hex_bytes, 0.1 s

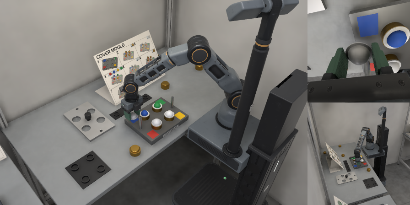R -100 989 1060, -1 100 -1, 73 2 69, 48. Base. Camera 1967, 0 65 76, 100 -1 0

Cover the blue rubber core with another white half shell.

7F790B7E7800800800887800800800
